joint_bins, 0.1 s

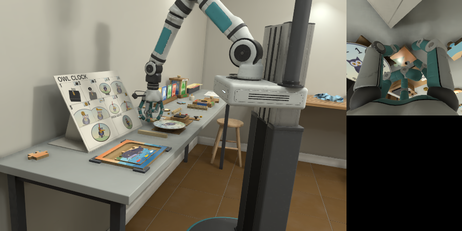R joints 30 38 118 0 24 84, 446 -226 33, 0 0 -100, -42 -91 0, 51, tips 0 -32 147, 38 -13 147, 19 27 147, -20 30 148, 20 7 93. Torso joints 720. Base. Camera 403 1184 388, -5 -97 -23, -100 3 6

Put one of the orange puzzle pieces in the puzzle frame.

127 120 133 129 126 128 58 128 129 127 128 128 128 128 128 128 128 128 128 128 128 128 128 128 128 128
